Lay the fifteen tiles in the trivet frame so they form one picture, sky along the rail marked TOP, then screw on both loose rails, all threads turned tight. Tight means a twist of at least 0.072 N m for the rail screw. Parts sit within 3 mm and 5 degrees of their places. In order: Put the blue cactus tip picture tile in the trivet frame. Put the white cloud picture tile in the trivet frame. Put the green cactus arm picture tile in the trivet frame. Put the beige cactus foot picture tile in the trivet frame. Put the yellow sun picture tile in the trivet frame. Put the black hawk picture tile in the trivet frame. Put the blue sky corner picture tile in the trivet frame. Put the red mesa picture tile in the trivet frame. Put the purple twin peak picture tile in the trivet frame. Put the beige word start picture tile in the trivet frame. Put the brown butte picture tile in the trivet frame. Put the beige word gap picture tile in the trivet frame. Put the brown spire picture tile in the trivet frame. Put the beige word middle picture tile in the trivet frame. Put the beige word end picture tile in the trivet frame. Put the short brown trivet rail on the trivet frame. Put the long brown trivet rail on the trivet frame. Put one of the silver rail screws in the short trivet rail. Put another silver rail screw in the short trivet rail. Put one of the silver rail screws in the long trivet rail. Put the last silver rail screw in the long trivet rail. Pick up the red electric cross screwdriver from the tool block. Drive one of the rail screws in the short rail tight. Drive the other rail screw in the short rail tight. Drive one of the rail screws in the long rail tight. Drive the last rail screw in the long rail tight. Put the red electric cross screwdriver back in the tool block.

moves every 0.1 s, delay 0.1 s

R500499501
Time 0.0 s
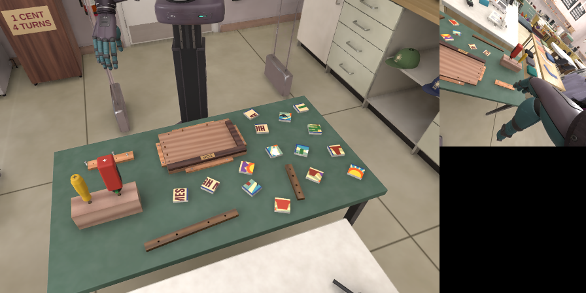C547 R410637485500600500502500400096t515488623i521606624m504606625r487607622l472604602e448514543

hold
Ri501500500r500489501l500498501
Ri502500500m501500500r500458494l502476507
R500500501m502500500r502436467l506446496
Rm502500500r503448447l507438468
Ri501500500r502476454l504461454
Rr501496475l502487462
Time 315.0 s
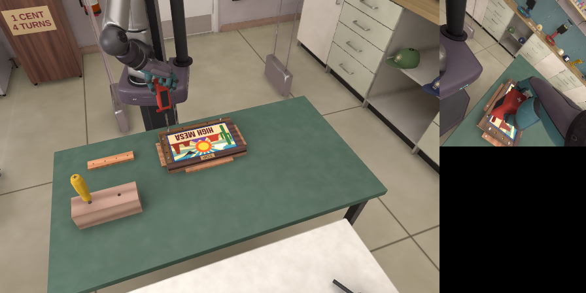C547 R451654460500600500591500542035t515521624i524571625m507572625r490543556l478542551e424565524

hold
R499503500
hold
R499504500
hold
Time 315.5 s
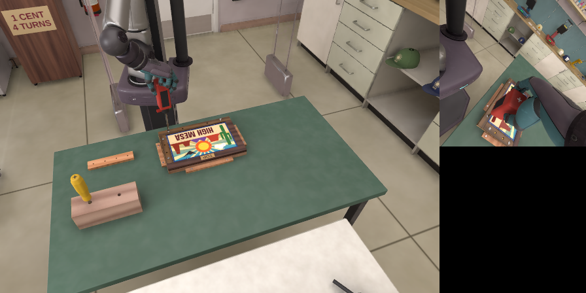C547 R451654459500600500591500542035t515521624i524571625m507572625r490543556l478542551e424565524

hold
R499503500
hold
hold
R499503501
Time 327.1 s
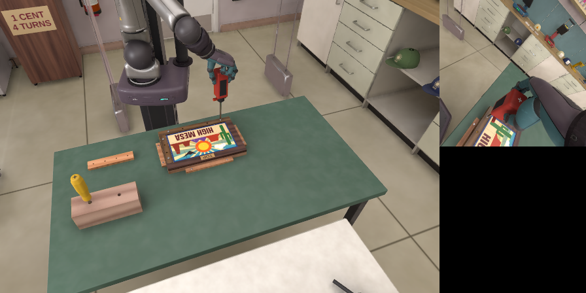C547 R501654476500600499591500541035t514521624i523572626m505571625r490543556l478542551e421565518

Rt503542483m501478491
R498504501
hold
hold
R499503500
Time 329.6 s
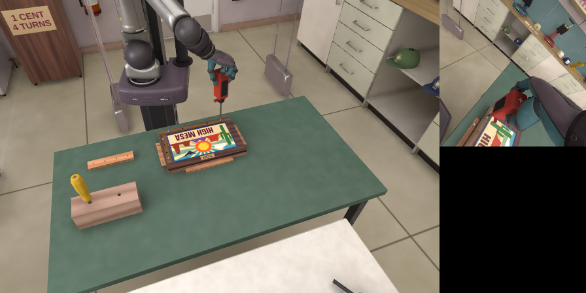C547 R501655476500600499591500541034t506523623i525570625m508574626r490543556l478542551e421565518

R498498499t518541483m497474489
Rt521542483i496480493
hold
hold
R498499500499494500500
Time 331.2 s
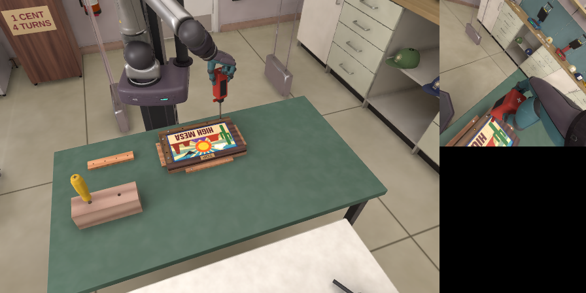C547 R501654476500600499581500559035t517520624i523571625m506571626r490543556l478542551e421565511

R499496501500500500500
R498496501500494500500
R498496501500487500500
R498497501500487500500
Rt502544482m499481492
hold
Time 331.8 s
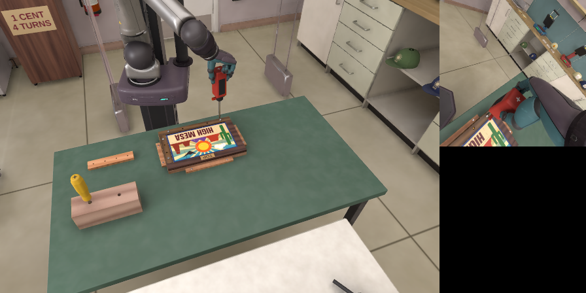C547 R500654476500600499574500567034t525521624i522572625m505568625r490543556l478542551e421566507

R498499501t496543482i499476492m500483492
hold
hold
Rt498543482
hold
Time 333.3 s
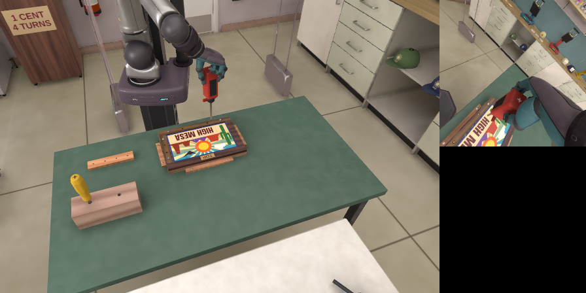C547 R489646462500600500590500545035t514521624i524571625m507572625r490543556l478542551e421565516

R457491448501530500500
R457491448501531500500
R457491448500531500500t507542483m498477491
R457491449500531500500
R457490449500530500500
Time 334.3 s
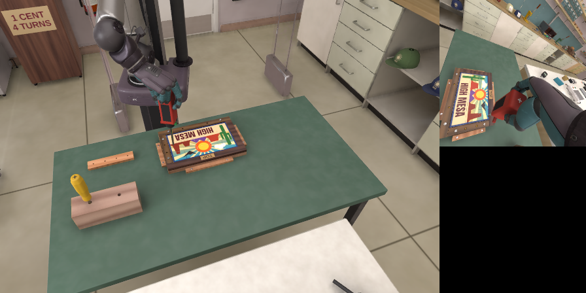C547 R457640422503600502594498466035t512521624i524571625m507572626r490543556l478542551e419565511

R457492449500530500500
R456493449500530499500
R457494448500530499500
R457495449500531499500
R457496449500531499500
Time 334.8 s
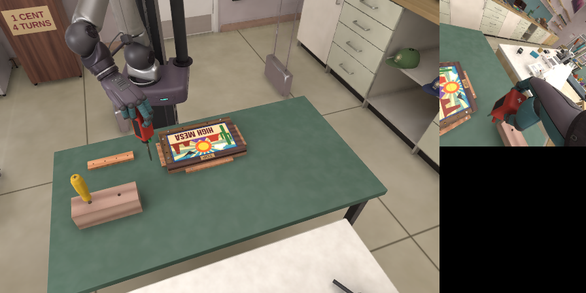C547 R441638402504600502573498432035t514521624i524571625m507572626r490543556l478542551e416566503

R458497449500531499500
R458498450500530499500
R461498452499529500500t508543482
R466498459499525500500
R474498469499519500500
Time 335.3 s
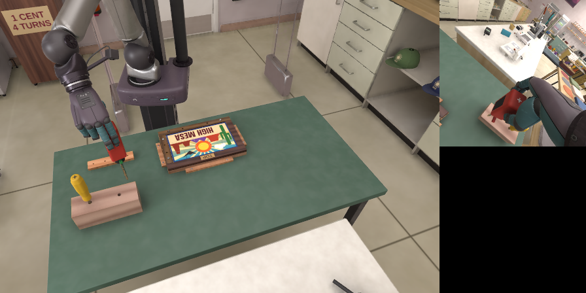C547 R426638383506600500542498409035t516521624i524571625m507571625r490543556l478542551e413569493

R483498480499513500500
R490499490
hold
hold
hold
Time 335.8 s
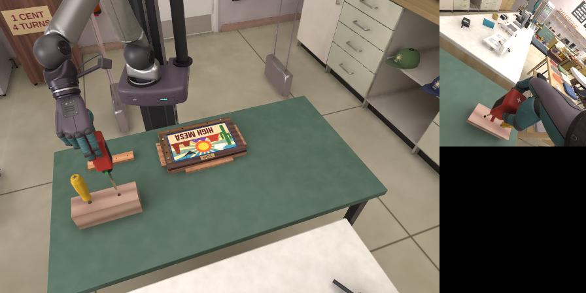C547 R421638377506600499531497405035t517520624i524571625m507570625r490543556l478542551e413570490

R500498501t503544482m498480491
hold
hold
hold
R500504502
R501510502
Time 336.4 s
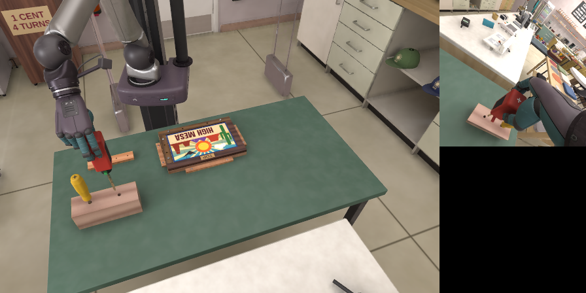C547 R421638377506600499531497405035t517520624i523571625m505570625r490543556l478542551e413570490

R501514502
R501515502t502543482
R500513501
R500511501
R499508501
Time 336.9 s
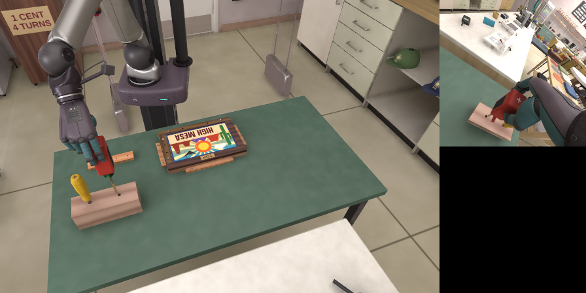C547 R422643378506600499531497405035t515520624i523571625m505571625r490543556l478542551e413570489

R499507501
hold
hold
hold
R500494501
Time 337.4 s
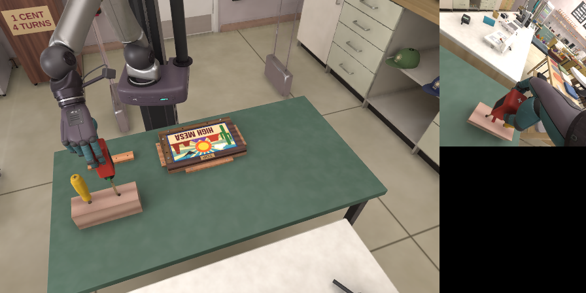C547 R422645377506600498531497405035t514521624i523571625m505571625r490543556l478542551e412570488

R499485502
R498479499
R496475498
R496481498
hold
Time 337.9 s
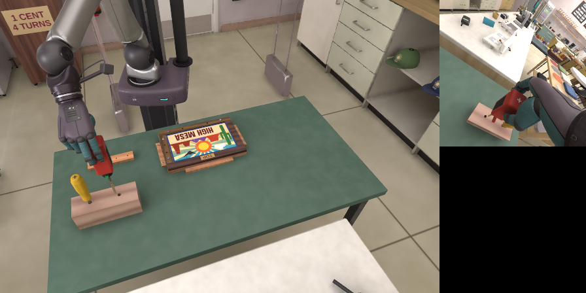C547 R421640377506600499532497405035t514520624i523571625m505571625r490543556l478542551e413570489

R498494500
hold
hold
hold
hold
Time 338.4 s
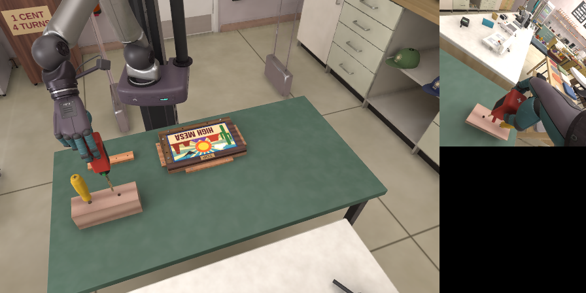C547 R421638376506600499531497405035t514520624i523571625m505571625r490543556l478542551e413570489

R504504504
R507509507
R508514507
R505515505
R502513503
R500511502
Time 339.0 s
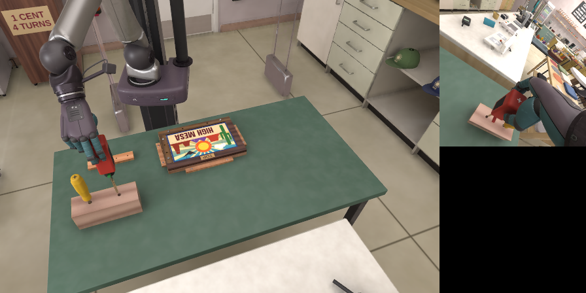C547 R423643378506600499532497405035t514520624i523571625m505571625r490543556l478542551e413570489

R499508501
R499507501t503543482m501480492
hold
R499502501
hold
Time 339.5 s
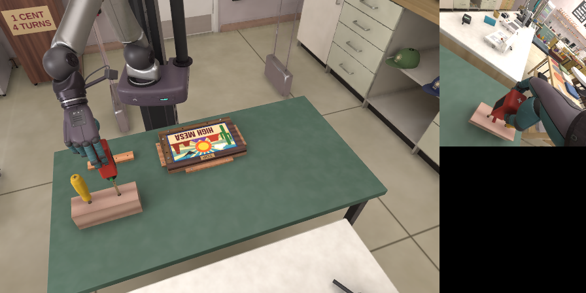C547 R423646378506600499531497405035t512521624i524571625m507572625r490543556l478542551e413570488

hold
hold
R500505501t507543482i498479493m498478491
R500511500
R500519500501500500500
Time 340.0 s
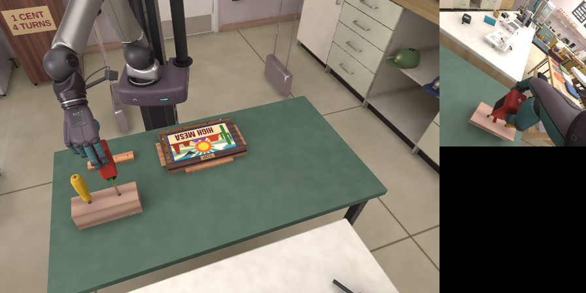C547 R423647378506600499531497405035t512521624i525570625m506572626r490543556l478542551e413570488

R499524500
R499528500t508543482
R499528500501500499500
R500524500
R500519500
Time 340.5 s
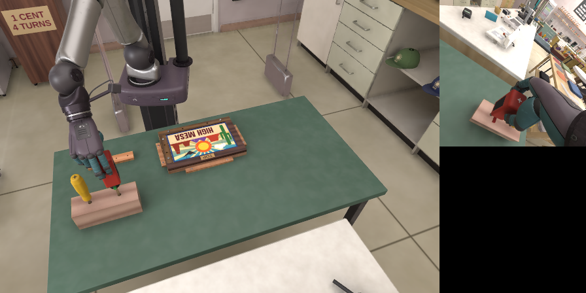C547 R423657377506600500531498405035t513521624i525571625m506572625r490543556l478542551e411572484

hold
hold
hold
Rt508543482
R500499501
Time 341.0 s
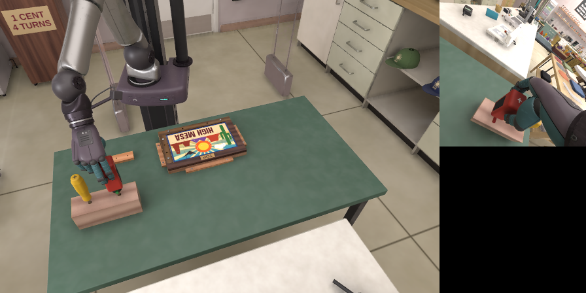C547 R423661377506600501531499405035t513521624i525571625m506572625r490543556l478542551e410573482

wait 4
R500499501
hold
hold
R500500501t503524494i498489497m500489496
Rt500501500i500499500m500499500
Rt500498500i500502500m500502500
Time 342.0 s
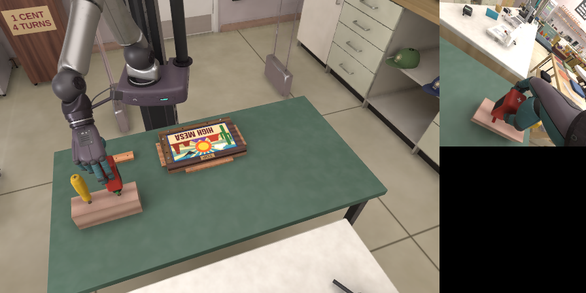C547 R423661377506600501531499405036t515521624i525571625m506572625r490543556l478542551e410573482

Rt500496500i500504500m500504500
Rt500491499i500510500m500510500r500499502l500499501
Rt501488500i500513500m500513500r501497503l501498505
Rt500492500i500508500m500508500r500498506l500499503
Rt500498500i499503500m500502500r500499504l501498504
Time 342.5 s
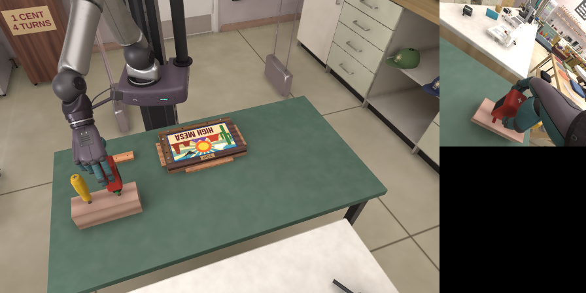C547 R423661377506600500532498405059t515509624i524583626m506583626r490541558l478540554e410573482

Rt500502500r500500503l501498503
Rr500500502l501498503
R500496501r500500502l500500502
R500488501t500501500r500500502l500500502
R500477501r500500502
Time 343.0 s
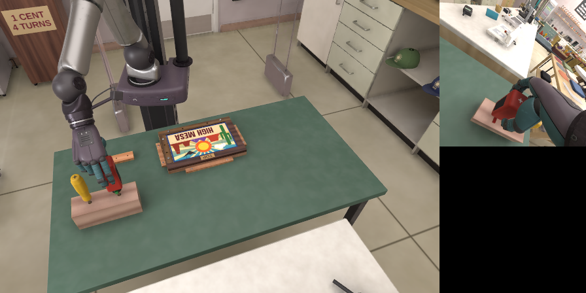C547 R423660377506600501531498405059t515510624i524584626m506583626r490540563l478539558e410572483

R499464501r500500502l501500501
R499455504r500500502
R499450508l500501501
R499453519
R499463532
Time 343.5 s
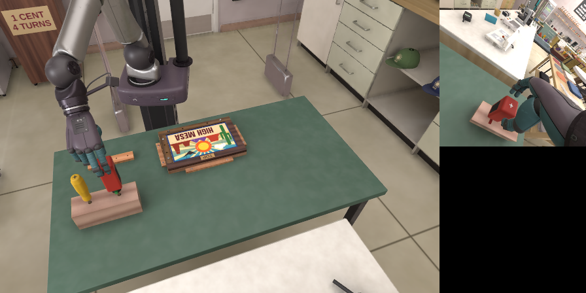C547 R423648378506600500532498405059t515510624i524584626m506583626r490540566l479539559e412571487

R498473543
R498480548
R499486543
R499490534
R499494523
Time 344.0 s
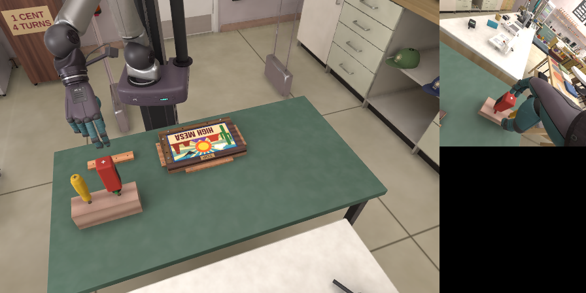C547 R423637393506600500531498405059t515510624i524584626m506583626r490540566l478539560e417566505

R499496513
hold
hold
hold
hold
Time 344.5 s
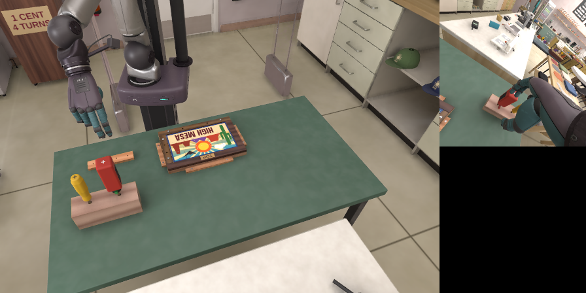C547 R423636397506600500531498405059t515510624i524584626m506583626r490540566l478539560e418566508

hold
hold
R499499501
hold
hold
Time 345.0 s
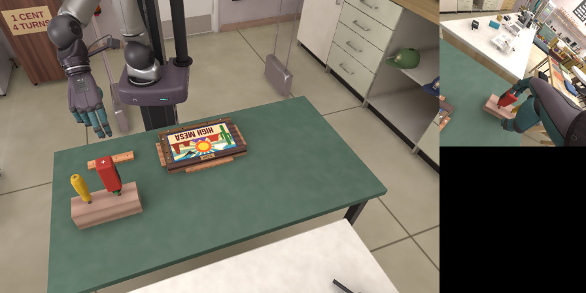C547 R423636397506600500531498405059t515510624i524584626m506583626r490540566l478539560e418566508

hold
hold
hold
hold
hold
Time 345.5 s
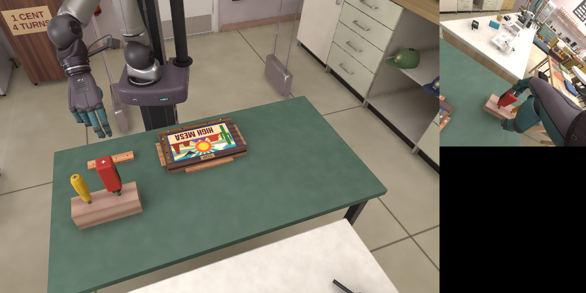C547 R423636397506600500531498405059t515510624i524584626m506583626r490540566l478539560e418566508

done
